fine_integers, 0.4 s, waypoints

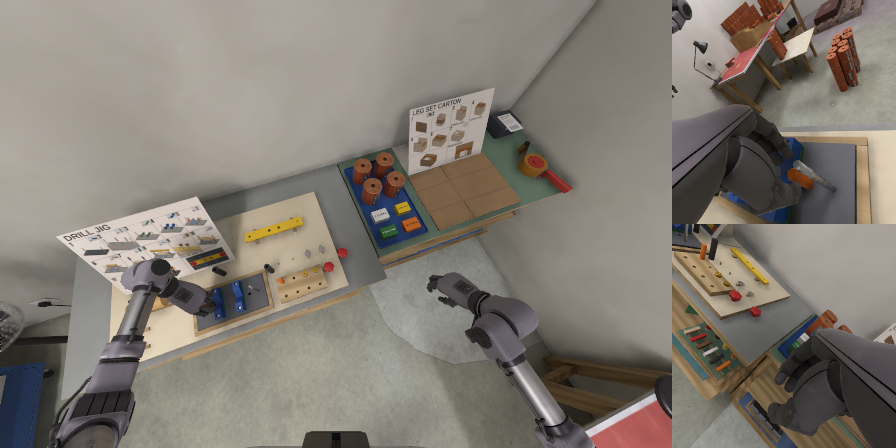R 310 -320 188, 0 0 -100, 82 57 0, 22, tips 15 29 124, 22 66 126, 5 65 125, -11 40 66, -27 38 60. L 281 459 98, 1 0 -100, 51 86 1, 29, tips 15 -25 124, 22 -68 125, 5 -68 125, -11 -40 65, -27 -38 59. Base. Head 0 66. Camera 220 0 928, 41 0 -91, 0 -100 0
30992,-31980,18764,-14503,-27862,25,2183,1491,2866,12409,2214,6589,12554,500,6508,12526,-1132,4031,6609,-2706,3768,5953,28066,45927,9830,8232,30234,105,2872,1467,-2464,12416,2238,-6826,12509,500,-6846,12542,-1131,-3998,6527,-2710,-3779,5859,0,0,0,2,11492

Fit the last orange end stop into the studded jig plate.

31045,-31963,18725,-14505,-27862,25,2141,1499,2941,12412,2260,6671,12533,500,6505,12515,-1142,4027,6582,-2728,3748,5894,28701,41257,12735,5414,30846,16,2951,1475,-2397,12415,2251,-6750,12506,500,-6859,12543,-1134,-3976,6583,-2720,-3716,5953,-9,45,2,5,11493
